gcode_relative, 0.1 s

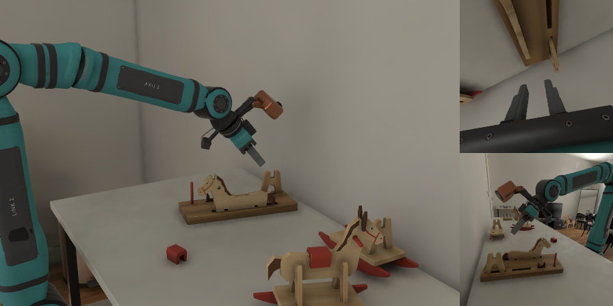R 665 -181 925, 59 -23 -77, 51 85 14, 28. Camera -505 -1079 1410, 72 62 -30, 65 -76 0

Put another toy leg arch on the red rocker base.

G91 G1 X9.0 Y7.5 Z-8.1 A0.1 B-0.2 C-0.1 S28.3
